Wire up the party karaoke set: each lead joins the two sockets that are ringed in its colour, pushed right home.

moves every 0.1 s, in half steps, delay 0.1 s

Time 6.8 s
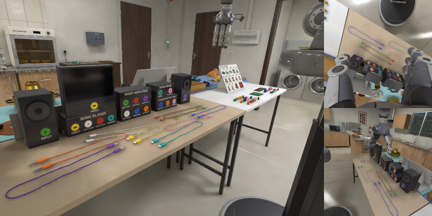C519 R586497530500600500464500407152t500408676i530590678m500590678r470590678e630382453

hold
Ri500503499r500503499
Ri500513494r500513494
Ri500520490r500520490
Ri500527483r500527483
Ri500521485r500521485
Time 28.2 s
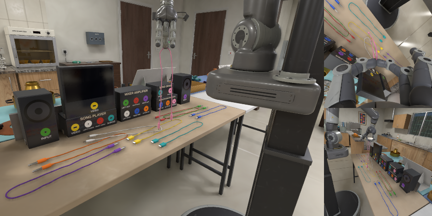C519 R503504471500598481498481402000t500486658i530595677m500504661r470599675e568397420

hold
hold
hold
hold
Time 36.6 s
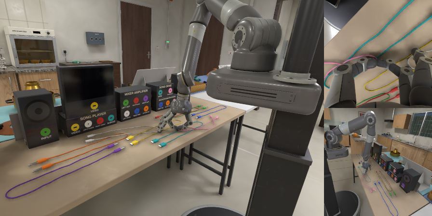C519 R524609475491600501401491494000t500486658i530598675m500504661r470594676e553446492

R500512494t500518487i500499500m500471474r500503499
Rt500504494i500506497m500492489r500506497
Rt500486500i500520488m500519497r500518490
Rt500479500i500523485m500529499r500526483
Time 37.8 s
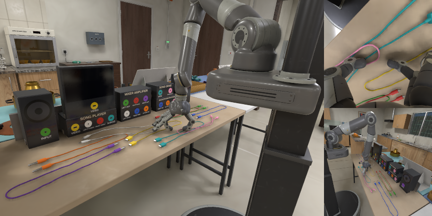C519 R524610474496600501400496494052t500459656i530625657m500534660r470625656e545445489

R498484500t500498504
R492476498t500501503
R472468494502494502500t500506500
R443464485506480502500t500507498
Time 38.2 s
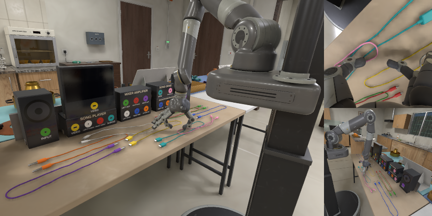C519 R523607474496600501400496494054t500456660i530625657m500533660r470625656e544441486

R421466481508472502500t500507497
R413472477510468501500e430472428
R411476477512466503500e438480433
R411480479510464505500e442486435
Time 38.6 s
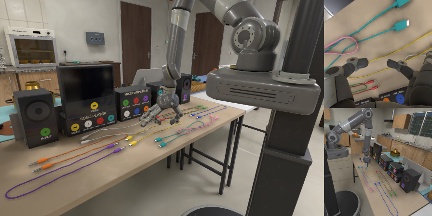C519 R505599469493600506404495471046t500464658i530625657m500533660r470625656e530434472

R409484477510464505500e449492441
R409488477510466505500e457498448
R409490477510466507500
R409492479508464508500
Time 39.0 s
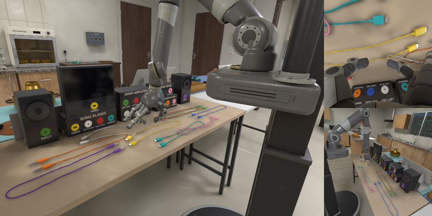C519 R484596464487598511416495446046t500464658i530625657m500533660r470625656e518432458

R409494479509464510500
R409494477509466510500
R409496477507466510500
R409498477507466512500
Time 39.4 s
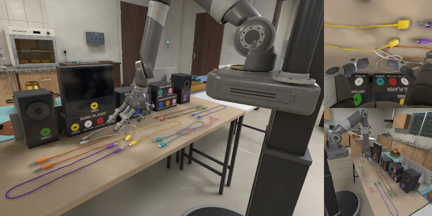C519 R464594459477596513434494425046t500464658i530625657m500533660r470625656e511433450

R409500479507466512500
R409502479505466512500e485528517
R409506477503466512500e488534527
R409508479503466514500e488540531
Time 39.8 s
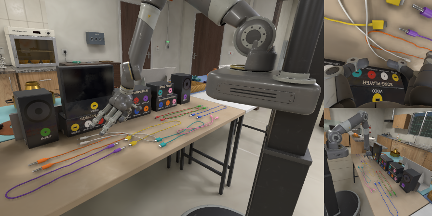C519 R443595454466594509457493410046t500464658i530625657m500533660r470625656e505438448

R409514479503464514500
R411520479501464514500
R423526482501470512500
R441532487501480510500
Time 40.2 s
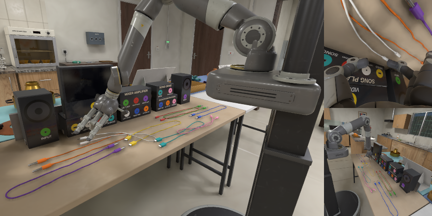C519 R423599449457590500483493402046t500464658i530625657m500533660r470625656e501448452

R463530490498488508500
R484522497
R498512502
hold
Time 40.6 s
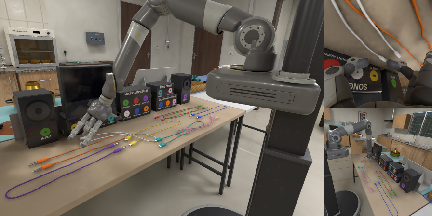C519 R416604447453588497492492401046t500464658i530625657m500533660r470625656e498458456

R502502500
hold
R500500500
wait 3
R490500495500498502500t500503500m500496500
